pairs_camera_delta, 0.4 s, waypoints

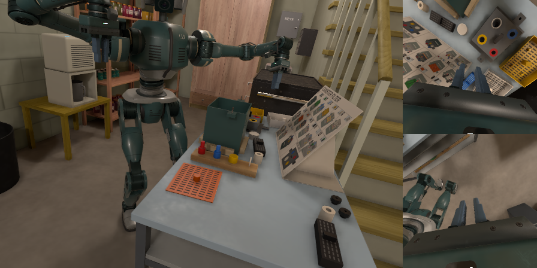R -325 -246 767, -13 91 39, -52 27 -81, 18. L 365 -236 1169, -19 97 11, -16 -14 98, 23. Base. Camera 433, 13 -91 -39

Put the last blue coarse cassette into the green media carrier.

R: position x=+0 y=+0 z=+0 | L: position x=+62 y=+59 z=+46 rotation rx=+2.3 ry=-27.5 rz=-1.3 | base forward=+0 left=+0 turn_left=+0.0
